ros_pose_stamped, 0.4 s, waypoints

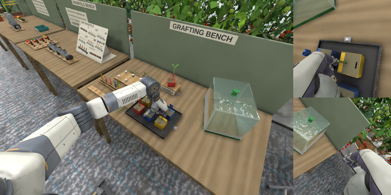R 392 -517 411, 0 0 -100, 100 0 0, 96, tips 15 -12 123, 21 106 124, 4 106 125, -13 107 122, -28 104 102. L 592 93 50, -11 31 -94, -34 88 33, 72, tips 15 13 123, 15 -106 124, 6 -43 74, -10 -40 66, -22 -39 59. Base. Head 15 45. Camera 128 21 666, 68 18 -71, 26 -97 0
right_pose: {position: {x: 0.3925, y: -0.5170, z: 0.4113}, orientation: {x: 0.707, y: 0.707, z: 0.000, w: 0.000}}
right_gripper: {position: 0.0960}
right_thumb: {thumb_x: 0.0149, thumb_y: -0.0120, thumb_z: 0.1231}
right_index: {index_x: 0.0211, index_y: 0.1057, index_z: 0.1242}
right_middle: {middle_x: 0.0039, middle_y: 0.1063, middle_z: 0.1253}
right_ring: {ring_x: -0.0126, ring_y: 0.1067, ring_z: 0.1216}
right_little: {little_x: -0.0281, little_y: 0.1044, little_z: 0.1022}
left_pose: {position: {x: 0.5921, y: 0.0928, z: 0.0501}, orientation: {x: 0.180, y: -0.969, z: -0.167, w: 0.028}}
left_gripper: {position: 0.0721}
left_thumb: {thumb_x: 0.0151, thumb_y: 0.0126, thumb_z: 0.1226}
left_index: {index_x: 0.0154, index_y: -0.1059, index_z: 0.1236}
left_middle: {middle_x: 0.0062, middle_y: -0.0431, middle_z: 0.0740}
left_ring: {ring_x: -0.0096, ring_y: -0.0404, ring_z: 0.0662}
left_little: {little_x: -0.0217, little_y: -0.0388, little_z: 0.0595}
base: {forward: 0.0000, left: 0.0000, turn_left: 0.000}
head: {pan: 0.258, tilt: 0.784}

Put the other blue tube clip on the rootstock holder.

right_pose: {position: {x: 0.3928, y: -0.5173, z: 0.4111}, orientation: {x: 0.707, y: 0.707, z: 0.000, w: 0.000}}
left_pose: {position: {x: 0.5792, y: 0.0646, z: 0.0490}, orientation: {x: 0.179, y: -0.969, z: -0.169, w: 0.029}}
left_gripper: {position: 0.0728}
left_thumb: {thumb_x: 0.0147, thumb_y: 0.0118, thumb_z: 0.1234}
left_index: {index_x: 0.0154, index_y: -0.1085, index_z: 0.1228}
left_middle: {middle_x: 0.0062, middle_y: -0.0431, middle_z: 0.0741}
left_ring: {ring_x: -0.0096, ring_y: -0.0405, ring_z: 0.0655}
left_little: {little_x: -0.0216, little_y: -0.0387, little_z: 0.0595}
